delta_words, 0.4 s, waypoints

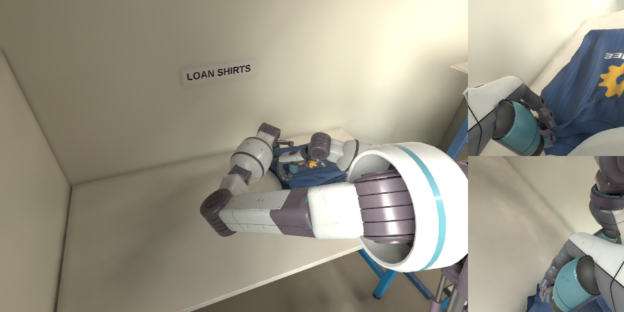R 234 881 965, 0 100 0, -76 0 65, 0, tips 20 54 150, 26 66 153, 6 68 153. L 187 883 1102, 1 100 0, -20 0 -98, 0, tips 26 -51 151, 36 -70 154, 6 -69 153. Base. Camera 959, 0 62 79, 100 1 0

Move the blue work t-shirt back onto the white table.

R left 143 down 5 near 55 tipaway 0t506529486i503481491m500492496 L left 144 down 5 near 54 tipaway 0t501470485i493522490m501510495 B500500500
